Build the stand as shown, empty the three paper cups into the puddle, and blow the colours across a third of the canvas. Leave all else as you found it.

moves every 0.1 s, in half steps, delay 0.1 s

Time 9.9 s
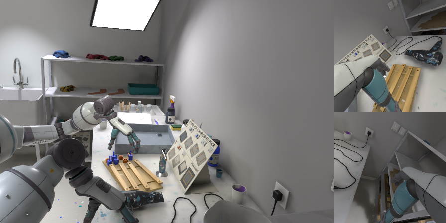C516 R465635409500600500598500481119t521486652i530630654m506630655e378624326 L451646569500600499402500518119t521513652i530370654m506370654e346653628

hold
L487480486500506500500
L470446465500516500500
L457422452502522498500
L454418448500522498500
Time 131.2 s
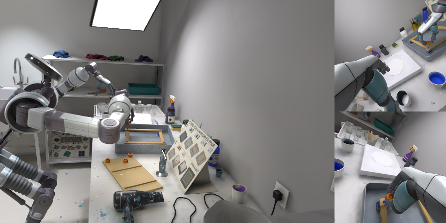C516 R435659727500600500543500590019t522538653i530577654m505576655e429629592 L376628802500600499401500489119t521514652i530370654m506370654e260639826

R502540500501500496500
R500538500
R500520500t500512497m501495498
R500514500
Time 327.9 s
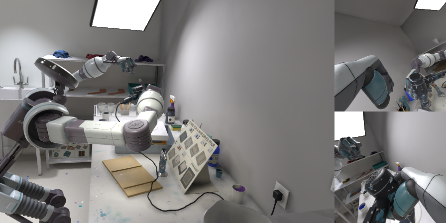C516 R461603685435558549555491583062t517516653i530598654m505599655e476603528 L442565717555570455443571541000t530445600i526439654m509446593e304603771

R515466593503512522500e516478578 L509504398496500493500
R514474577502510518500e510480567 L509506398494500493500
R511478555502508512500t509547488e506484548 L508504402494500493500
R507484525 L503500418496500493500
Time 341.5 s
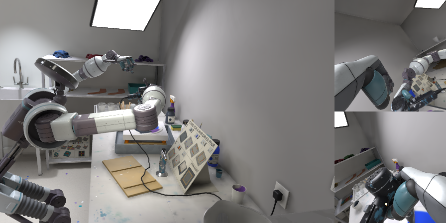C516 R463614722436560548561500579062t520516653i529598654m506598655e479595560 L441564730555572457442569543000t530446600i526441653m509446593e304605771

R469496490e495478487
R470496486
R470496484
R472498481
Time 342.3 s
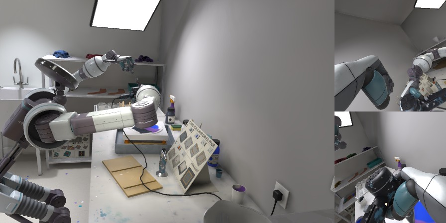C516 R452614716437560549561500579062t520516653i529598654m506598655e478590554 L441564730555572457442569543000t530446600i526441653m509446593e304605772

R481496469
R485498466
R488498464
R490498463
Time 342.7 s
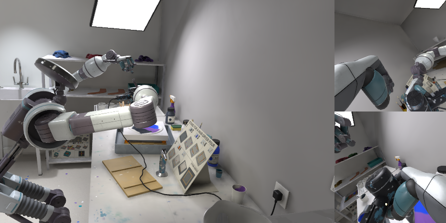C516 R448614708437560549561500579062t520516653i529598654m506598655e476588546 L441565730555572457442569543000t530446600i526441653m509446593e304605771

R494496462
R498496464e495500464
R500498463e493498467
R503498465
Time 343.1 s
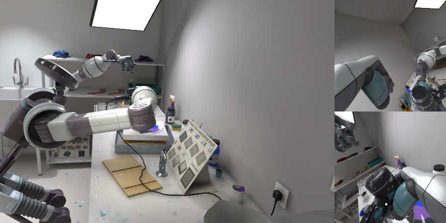C516 R447614700437560549561500579062t520516653i529598654m506598655e475589538 L441564730555572457442569543000t530446600i526441653m509446593e304605771

R507498464
R510498467t505546488
R514498468
R516498470
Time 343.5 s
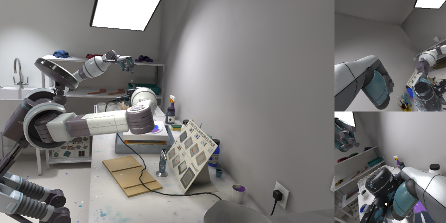C516 R448614693437560549561500579062t520516653i529598654m506598655e474592531 L441564730555572457442569543000t530446600i526441653m509446593e304605771

R518496470
R519498474e495508475
R522498477
R525498481
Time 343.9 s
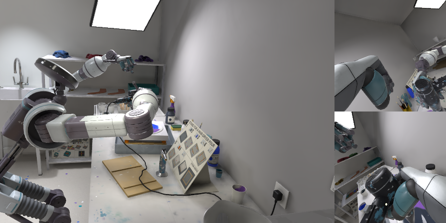C516 R452614687436560549561500579062t520516653i529598654m506598655e473594525 L441564730555572457442569543000t530446600i526441653m509446593e304605771

R527498482
R530498486
R530498488
R529498492
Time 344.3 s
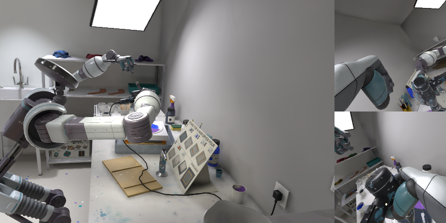C516 R458614684436560549561500579062t520516653i529598654m506598655e473598522 L441564730555572457442569543000t530446600i526441653m509446593e304605771

R530496496
R531498500e501500506
R529500502
R519498502
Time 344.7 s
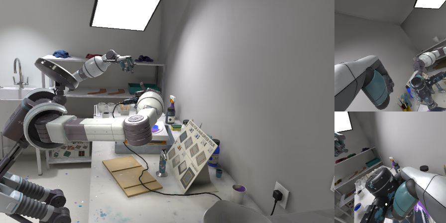C516 R464614683436560548561500580062t520516653i529598654m506598655e473599522 L441564730555572457442569543000t530446600i526441653m509446593e304605772

hold
hold
hold
hold
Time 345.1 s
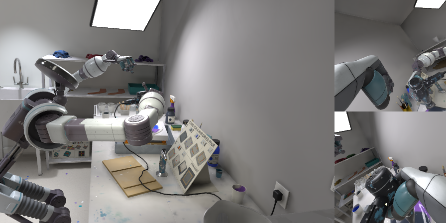C516 R466614683436560548561500579062t520516653i529598654m506598655e474599523 L441564730555572457442569543000t530446600i526441653m509446593e304605772

hold
hold
hold
hold
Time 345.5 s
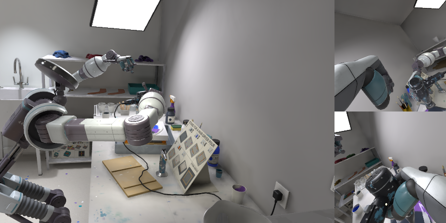C516 R466614683436560548561500579062t520516653i529598654m506598655e474599523 L441565730555572457442569543000t530446600i526441653m509446593e304605772

hold
R518496507
R533496513
R539500520 L500500500
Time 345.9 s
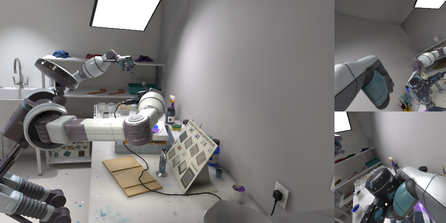C516 R469614684436560549561500579062t520516653i529598654m506598655e474600525 L440564730555572457442569543000t530446600i526441653m509446593e304605772

R538500525
R534498528
R531496530e509500535
R526496535e508494539
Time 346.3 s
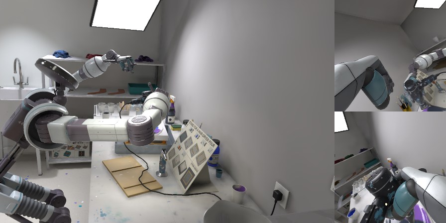C516 R476614690436560548561501580062t520516653i529598654m506598655e477602532 L441564730555572457442569543000t530446600i526441653m509446593e304605772

R523498540e509496543
R519498543e507494542
R515500544
R507494545
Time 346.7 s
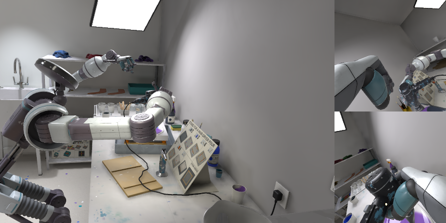C516 R481614699436560548561501580062t520516653i529598654m506598655e478601541 L441564730555572457442569543000t530446600i526441653m509446593e303604771

R504502546
R500496549
R496498548
R491498545e502488538 Le500498500
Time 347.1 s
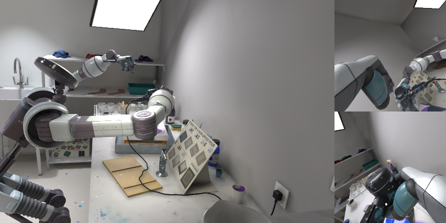C516 R482614709436560548560501580062t520516653i529598654m506598655e480601552 L441565730555572457442569543000t530446600i526441653m509446593e303604771

R486496542e500484537
R482496541e499488533
R477494537e498488529
R472498534e498486529 Le502508502
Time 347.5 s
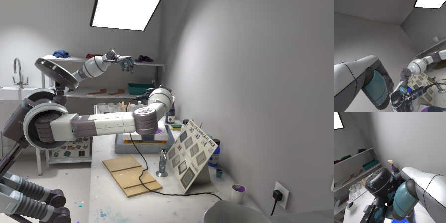C516 R479614718436560548561500580062t520516653i529598654m506598655e480599560 L441564730555572457442569543000t530446600i526441653m509446593e303604771

R470496533e497486523
R467498529e497484523
R464498524e495480515
R461496518
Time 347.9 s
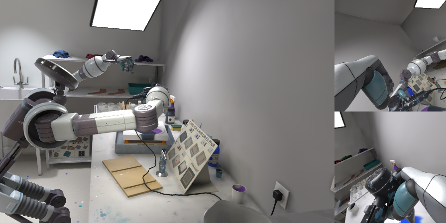C516 R473614724436560548561500580062t519516653i529598654m506598655e479597564 L441565730555572457442569543000t530446600i526441653m509446593e304605771

R460498513t507546489
R461498508
R462496504
R461496498
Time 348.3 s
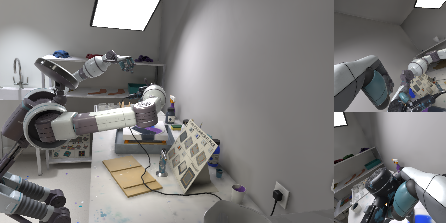C516 R464614728436560548561500579062t520516653i529598654m506598655e478593566 L441564730555572457442569543000t530446600i526441653m509446593e304605771

R460498492e494472489
R460498486e494472489
R462494483e493470485
R464498477
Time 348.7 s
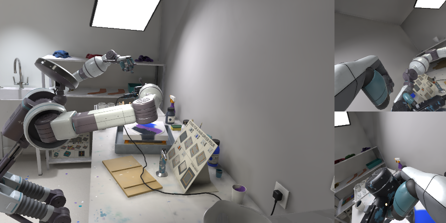C516 R456614727436560549561500579062t520516653i529598654m506598655e477589564 L441564730555572457442569543000t530446600i526441653m509446593e304605771

R466496472
R469500470
R471496467
R473498461
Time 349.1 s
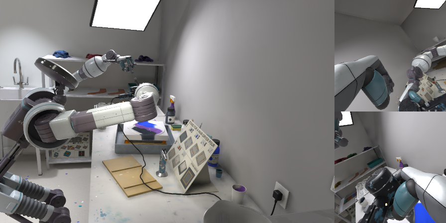C516 R449614721437560549561500579062t520516653i529598654m506598655e476584559 L441564730555572457442569543000t530446600i526441653m509446593e304605771

R477498458e492480461
R483496457
R485496458
R492498473
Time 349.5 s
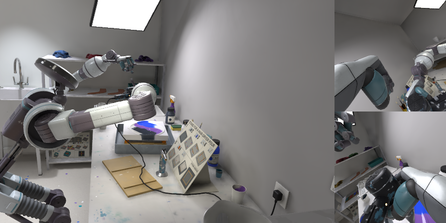C516 R444614713437560549561500579062t520516653i529598654m506598655e475580551 L441564730555572457442569543000t530446600i526441653m509446593e304605771

hold
R500498500
hold
hold
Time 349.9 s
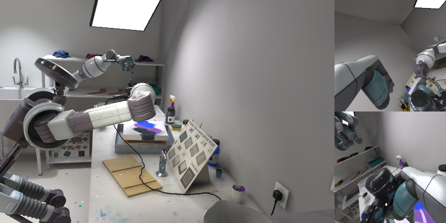C516 R443614709436560549561500579062t520516653i529598654m506598655e474580548 L441564730555572457442569543000t530446600i526441653m509446593e304605771

hold
hold
hold
R516486497500500502500 L509502476501500496500
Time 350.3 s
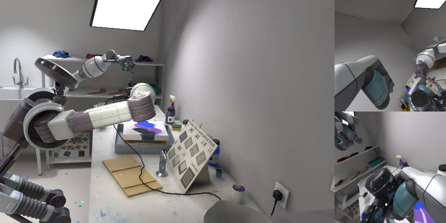C516 R443614709436560549561500580062t520516653i529598654m506598655e474581548 L441564730555572457442569543000t530446600i526441653m509446593e304605771

R531472493503500505500t508546488 L520502449504500489500
R550458487506502509500 L533502422507500484500
R560450485509502512500 L537502404508500482500
R565442486509500512500 L540504398508500482500
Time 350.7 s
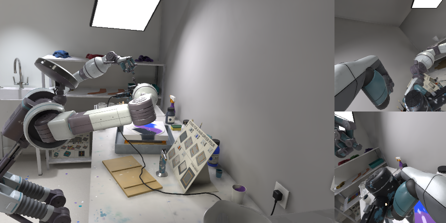C516 R449609708435557550561500579062t521516653i529598654m506598655e476586545 L445565720559569459447572545000t530446600i526441653m509446593e306604772

R561446487509500512500e509538492 L539504402508500482500e538490498
R549454492508500511500e505526495 L532504418507500484500e535492499
R538466494506500507500e503516493 L522502438505500487500e528494498
R520480496e501508496 L511500467
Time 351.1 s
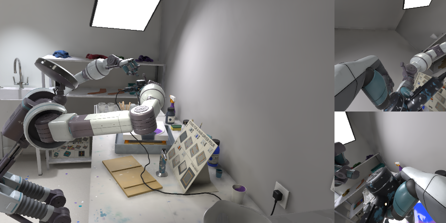C516 R462597705430546554561500580062t521516653i529598654m506598655e478595543 L454566698568564464457575550000t530446600i526441653m509446593e315601771

R506492499500502502500
L498498500500500498500
R498498500 L498500500
hold
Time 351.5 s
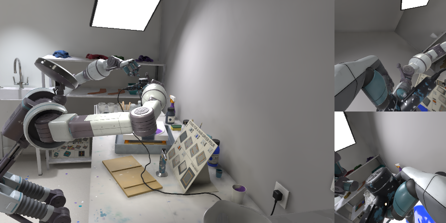C516 R464595705429545554561500579062t521516653i529598654m506598655e478596543 L455565696570562465459576551000t530446600i526441653m509446593e316601771

hold
hold
hold
hold
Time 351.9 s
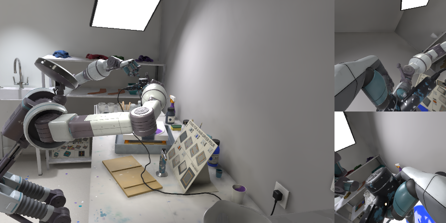C516 R464595705429545555561500579062t521516653i529598654m506598655e478596543 L455565696570562464459576551000t530446600i526441653m509446593e316601771

hold
L496516501
L496532501502498498500
Rt506546488 L501540504
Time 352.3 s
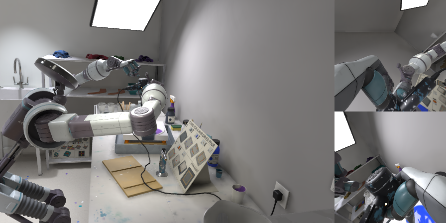C516 R464595705429545555561500579062t521516653i529598654m506598655e478596543 L455568696570562465459576551000t530446600i526441653m509446593e314603771

L505538505
L507532505
L504524501
L499514496
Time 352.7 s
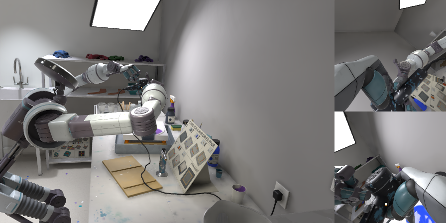C516 R464595705429545555561500579062t521516653i529598654m506598655e478596543 L456575697571561466459576551000t530446600i526441653m509446593e313605772

L494506491
L489506486
L484510481
L475508470i500498501
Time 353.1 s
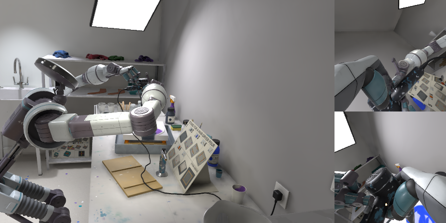C516 R464595705429545555561499579062t519516653i529598654m506598655e478596543 L455577696571561466459576551000t530446600i526441653m509446593e312606772

L470504463
L478500472
Rt512549489i499472494 L491498488i499500500
L506492507i500501500
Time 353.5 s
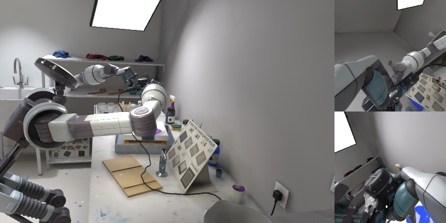C516 R464595705430545555561499579062t517515652i530596654m506597654e478596542 L450578690571561466459576551000t530446600i526439654m509446593e308604772

L510482518i500501500
L503470532
R500498498498500500500 L490460541
L483454546e494508501
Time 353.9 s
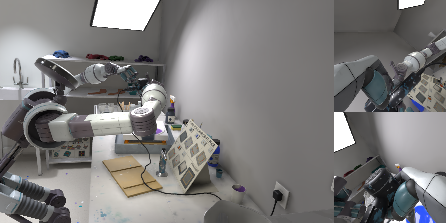C516 R464596705429545555561500579062t520515653i530597654m506597654e478596543 L451574695571562465459576551000t530446600i526440654m509446593e309604772

L484456542
L491474526
hold
hold
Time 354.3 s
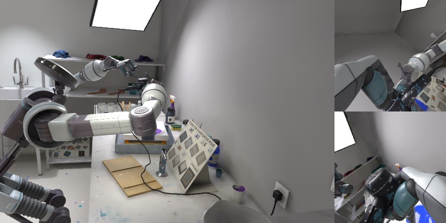C516 R464596705429545554561500579062t520515653i530597654m506597654e478596543 L449566702571561465459576551000t530446600i526440654m509446593e308605772

hold
hold
hold
L498500500
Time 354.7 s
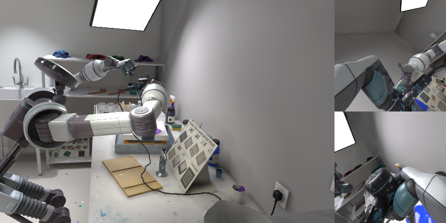C516 R464596705429545554561500579062t520515653i530597654m506597654e478596543 L449566702571561465459576551000t530446600i526440654m509446593e308605772

hold
hold
L498498498
hold
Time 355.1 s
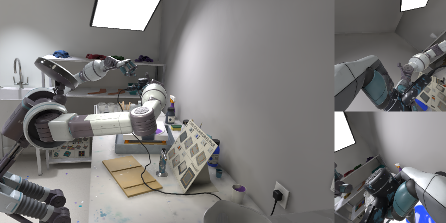C516 R464596705429545554561500579062t520515653i530597654m506597654e478595543 L449566702571561465459576551000t530446600i526440654m509446593e308605772

hold
R497504476499498494500 L493498524497500507500
R494514450498496488500 L486496552495500513500
R490522424497494484500 L475494577492500518500
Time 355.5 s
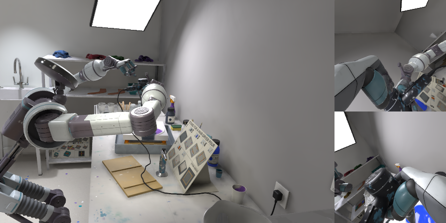C516 R464596704430547554560499580062t520515653i530597654m506597654e477596541 L448566704570562465458575550000t530446600i526440654m509446593e307604772

R487526407496492480500e485516419 L468498592490502522500e483502497
R487530399495490478500e480518412 L461508598490502522500e473510499
R487532399495488478500e476520413 L458518595492500522500e467510499
R487530399495488478500e472520414 L460526580497492523500e458502496
